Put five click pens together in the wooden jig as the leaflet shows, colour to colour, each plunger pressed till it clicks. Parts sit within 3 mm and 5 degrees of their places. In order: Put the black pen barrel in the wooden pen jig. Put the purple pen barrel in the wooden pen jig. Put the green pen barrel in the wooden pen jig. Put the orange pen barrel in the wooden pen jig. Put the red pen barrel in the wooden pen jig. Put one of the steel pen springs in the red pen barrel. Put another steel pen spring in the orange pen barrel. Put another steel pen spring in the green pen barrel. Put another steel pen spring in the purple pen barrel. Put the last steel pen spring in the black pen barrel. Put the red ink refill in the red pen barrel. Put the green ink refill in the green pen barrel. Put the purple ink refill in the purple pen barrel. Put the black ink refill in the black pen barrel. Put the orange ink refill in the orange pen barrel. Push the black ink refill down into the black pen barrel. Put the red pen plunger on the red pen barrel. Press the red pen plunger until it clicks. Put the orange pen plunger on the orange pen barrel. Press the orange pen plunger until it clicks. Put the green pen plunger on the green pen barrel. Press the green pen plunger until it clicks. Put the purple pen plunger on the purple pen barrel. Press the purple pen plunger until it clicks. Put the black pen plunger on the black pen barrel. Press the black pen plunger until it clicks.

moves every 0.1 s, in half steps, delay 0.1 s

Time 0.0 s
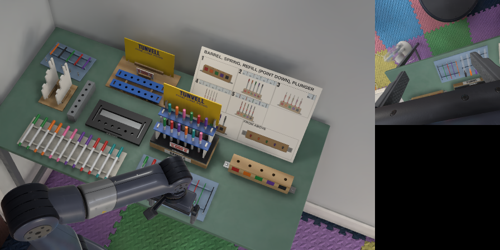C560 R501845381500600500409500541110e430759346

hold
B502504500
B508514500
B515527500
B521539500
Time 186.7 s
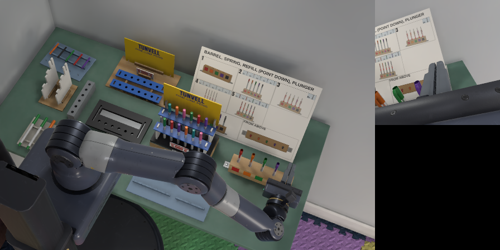C560 R597884438538500592592500462001e516825401

hold
R498498501500500500512
hold
hold
hold
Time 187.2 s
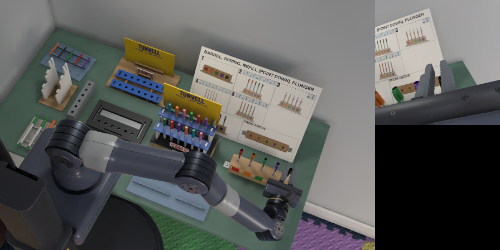C560 R597884438538500592592500462013e516825401

R495496496500500500515
R491494485
R488492472
R489492462
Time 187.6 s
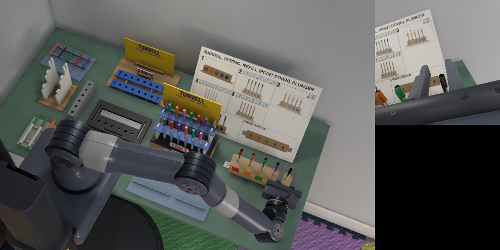C560 R596883435538500592592500462028e515824399

R492492460
R494492468
R496494479
hold
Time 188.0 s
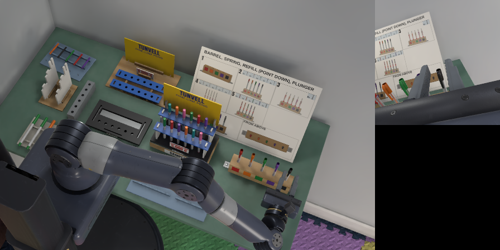C560 R595882427538500592592500462028e514824395

hold
hold
hold
R482490513494492501496
R463478528486482504500
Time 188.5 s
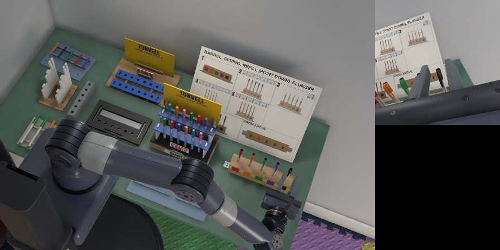C560 R593881428536502593593500464025e514823395

R439462545474470507500
R421454556466462509500
R413448561460458508500
R409446561458456505500
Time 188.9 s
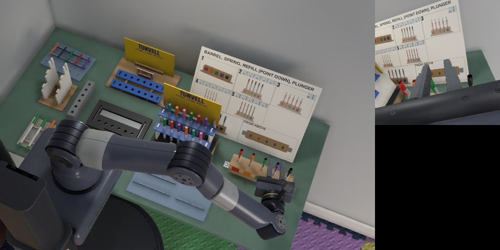C560 R578872439511525596599500488024e510803402

R407444562455454500500
R407444560456452497500
R407444560456450494500
R406446558459450490500
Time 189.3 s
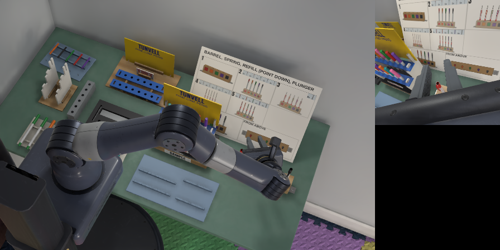C560 R558861452481555581597499523024e500781416

R406452558461446486500
R407454560464440484500
R410460560470436481500
R412464559473432479500
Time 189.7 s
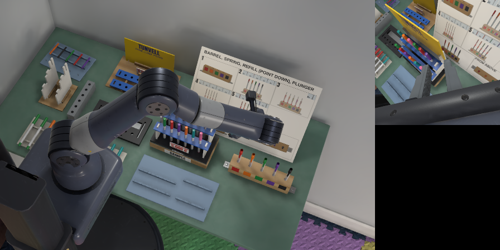C560 R539851465461577551579499562024e487766430

R414470558476430477500
R415476560483426476500
R416482559488422477500
R423488557491420477500
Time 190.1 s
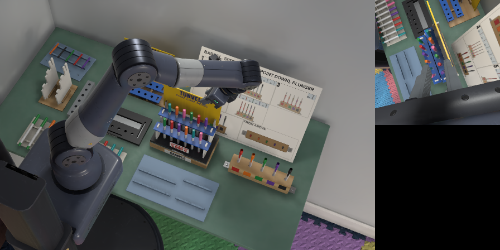C560 R520846478458589516534499594024e473758443

R427492557496420479500
R434498553499426484500
R448500541502438487500
R462502533502450492500
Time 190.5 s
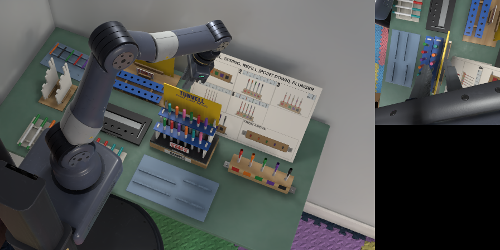C560 R506846489469595493480500598024e462755449

R457506536504446491500
R446512545505434490500
R437516553508420490500
R432522558509412492500
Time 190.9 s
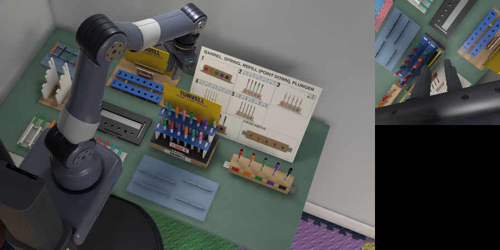C560 R495848499482597484435500576024e454753453

R426528560510408494500
R425532561510408494500
R424538559510406496500
R422542560509406499500
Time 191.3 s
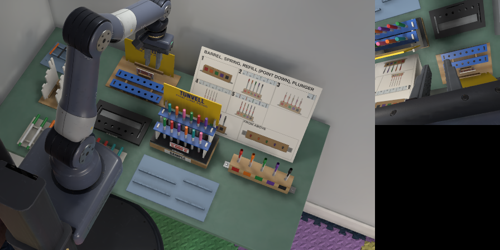C560 R479856512498599484401501516024e446753459

R423546557510408501500
R420548557509406504500
R419552555508406505500
R417556556506406506500
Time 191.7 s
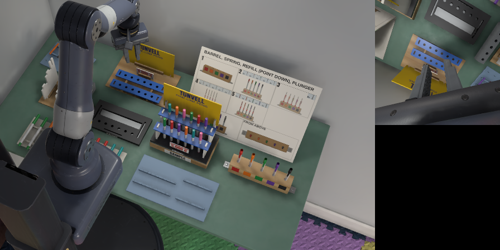C560 R461866525506599491415500447024e440755467

R418560553505406504500
R417564552505406504500
R414566551503404505500
R416566550501404506500
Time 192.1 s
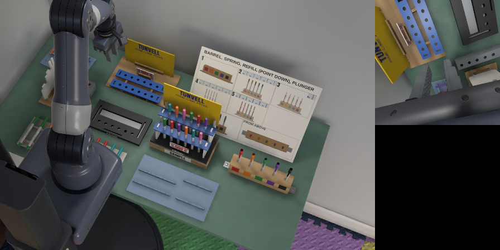C560 R443880536507600498471500404024e434762479

R414568551501404506500
R416568550501406506500
R416568550499406506500
R416568547499406506500
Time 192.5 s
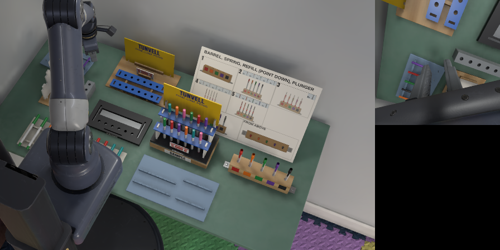C560 R424895548503600500542499409024e425773492

R421564544499410506500
R429558541499418503500
R448542530499442503500
R468526517499464503500
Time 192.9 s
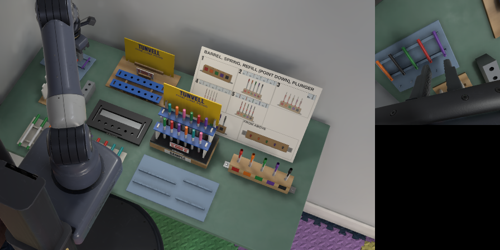C560 R408908556501600500586499448024e417786501

R488510507501482502500
R497502502
hold
hold
hold
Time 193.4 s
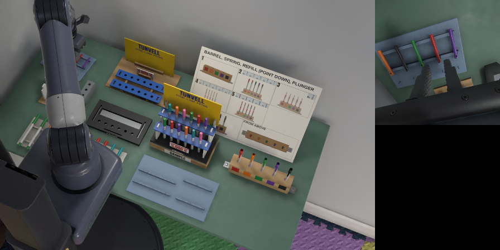C560 R406909558500600500589500455024e416788502

hold
R503498498
R505498497
R504498495
R502498496
hold
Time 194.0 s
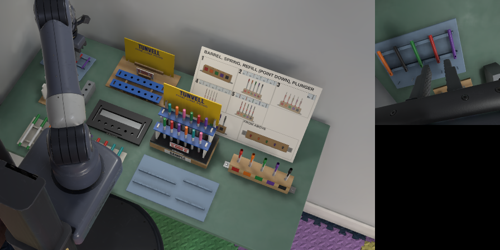C560 R407909557500600500589500455024e416787502

hold
R508512509500500500492
R513526520
R514536522
R509540515
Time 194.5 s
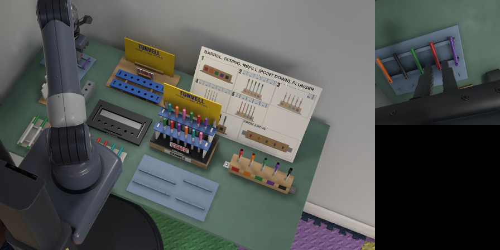C560 R409915561500600500589500455016e417793506

R505536509
R501528502
R502514499
R501506497
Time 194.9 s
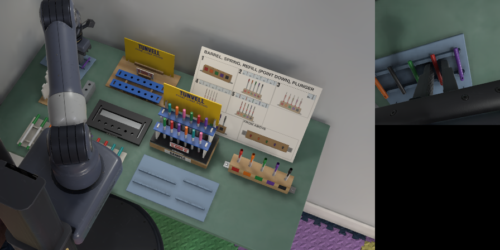C560 R410921562500600500589500455016e417798508

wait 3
R501500497
hold
hold
R501500497500500500484
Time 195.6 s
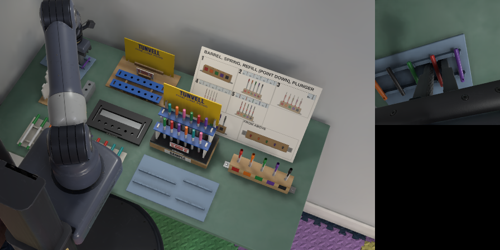C560 R409921562500600500589500455016e417798509

hold
hold
hold
hold
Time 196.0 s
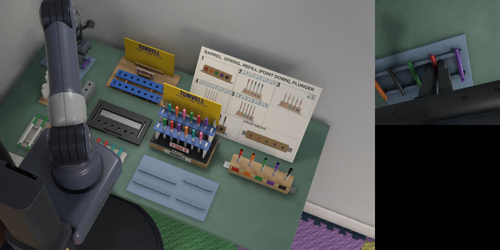C560 R409921562500600500589500455005e417798509

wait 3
R501482497
R502462496500504500500
R503456498500522500500
R503462498500546500500
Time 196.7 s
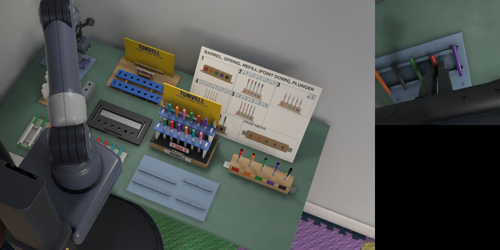C560 R410915562500600500586500449005e418794506

R504472495500570500500
R506476494502588499500
R505478492502596499500
R506476491501598497500
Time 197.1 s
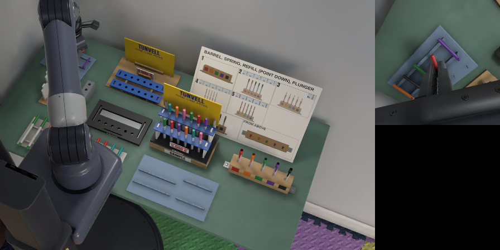C560 R410910561501600501541500409005e418790504

R516474481500600496500
R524472471500600496500
R533468458500598496500
R540464447497598495500
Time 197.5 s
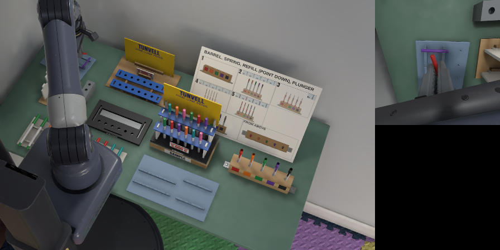C560 R415904555504600499468500405005e420783500

R547462438496598493500
R551462431493598493500
R554460424492598495500
R557458420492598495500
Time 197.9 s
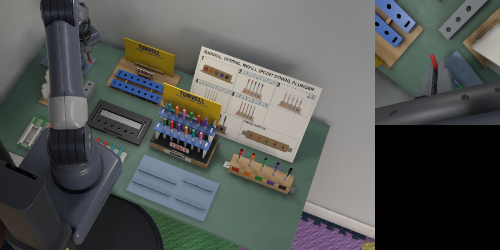C560 R426896541505599491412500452005e426773492

R561456416489598497500
R561454413488598500500
R565454411488598500500
R563454412489594502500
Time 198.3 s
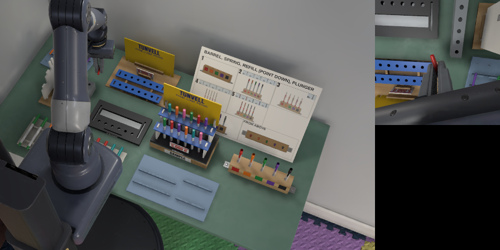C560 R439887523495598483403500524005e436763480

R553460422490580504500
R544468435492566503500
R541472444493558504500
R541472444494556506500
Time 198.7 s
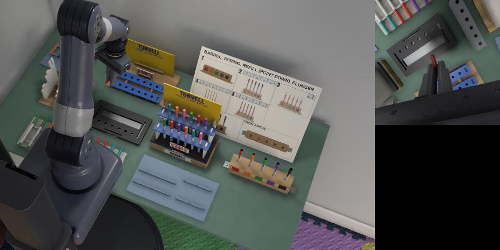C560 R449879508483597483429500571005e443756468

R551468433494568509500
R562462422493582511500
R571460416494590513500
R573464420496588517500
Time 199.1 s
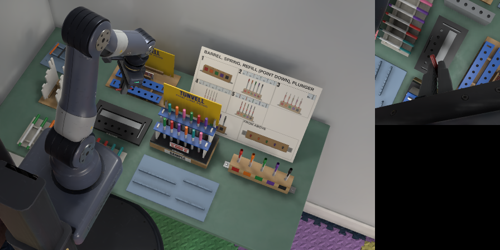C560 R462872492467594494481500598005e449751453

R574470426500586519500
R575474430503584520500
R579478434505584520500
R583482440511582521500
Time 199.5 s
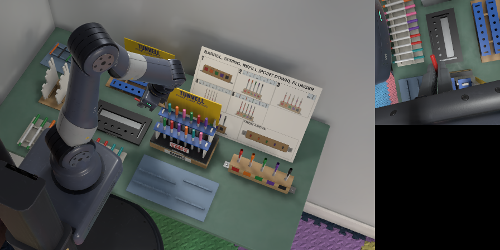C560 R479865477458588522545500589005e455750440

R584488446515576521500
R587492451520572521500
R590500456526570519500
R592506462529564517500
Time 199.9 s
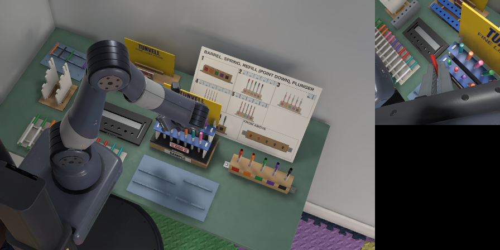C560 R498864466466575557586500551005e466753429

R593512471534558514500
R596518476541554513500
R594526482543550509500
R592530485544546503500
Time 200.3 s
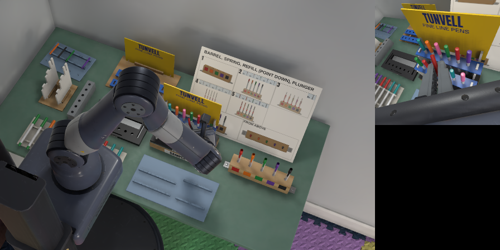C560 R518867460489551585599501512005e484764417

R590530486545544500500
R592528485545542496500
R591528484544542492500
R588528483543542490500
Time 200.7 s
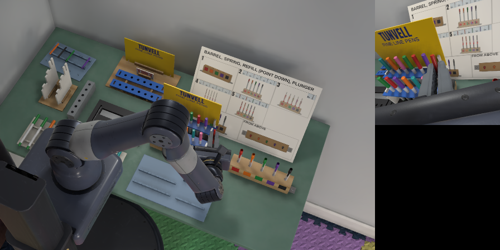C560 R539873456519520596598500481005e500782408

R572522486534536491500
R549516491523524491500
R526508496513514494500
hold
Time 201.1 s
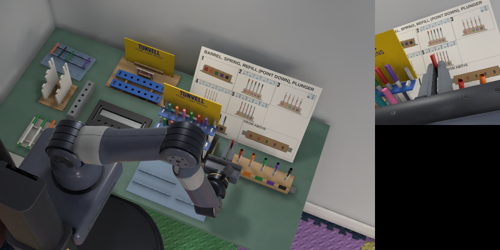C560 R551877453539500592592500461005e508795405

hold
hold
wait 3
R498500504
R496500505
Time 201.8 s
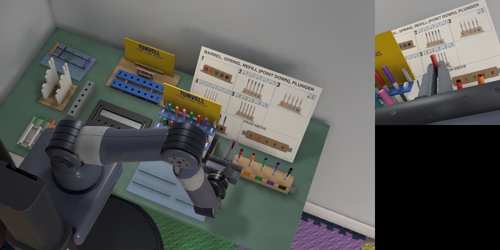C560 R551877454538500592592500462005e508795405

hold
hold
hold
R515500502
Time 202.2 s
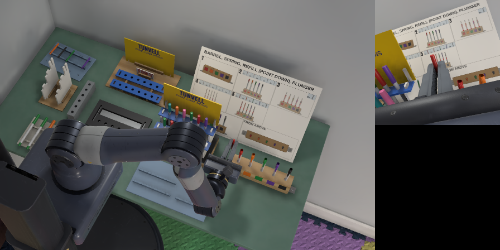C560 R550877454538500592592500462005e508795405

R533502503
R538504505
R533506503
R520512502
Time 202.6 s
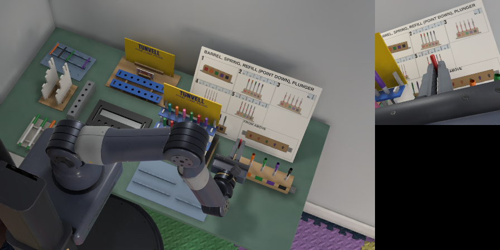C560 R558878455538500592592500462005e509798407

R506516501
hold
R497502499
hold
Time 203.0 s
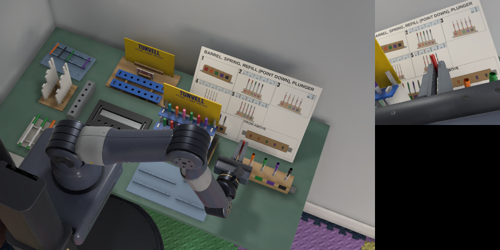C560 R559880455538500592592500462005e510800407

hold
R498498501
R498492501
hold
hold
